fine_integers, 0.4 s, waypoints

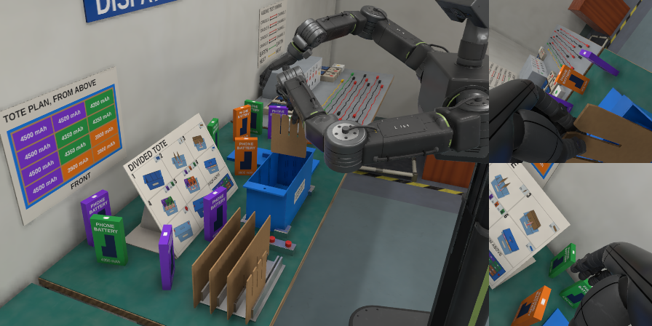R 561 -201 364, 0 0 -100, 100 0 0, 81, tips 13 -10 103, 18 89 104, 3 90 105, -11 90 102, -24 88 86. L 493 -84 299, 17 -18 -97, 33 94 -12, 0, tips 13 -35 104, 19 -44 106, 5 -44 105, -8 -33 51, -17 -32 45. Base. Camera 462 1233 839, 12 -87 -47, -99 -15 2
56118,-20118,36356,-22178,-22210,-33,8060,1255,-1038,10328,1775,8901,10426,331,8963,10528,-1055,8991,10217,-2367,8785,8576,49307,-8448,29941,4730,28973,-2307,0,1290,-3491,10395,1909,-4436,10588,530,-4436,10499,-828,-3329,5051,-1705,-3228,4544,0,0,0

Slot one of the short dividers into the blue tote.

56123,-20127,36355,-22185,-22214,-21,8060,1252,-1034,10329,1776,8898,10428,330,8961,10528,-1056,8989,10218,-2367,8783,8577,49391,-8223,19264,4450,28704,-2741,6,1691,-6481,8700,1568,-2671,9738,381,-2956,9604,-854,-3360,5075,-1694,-3264,4516,-1,-7,5
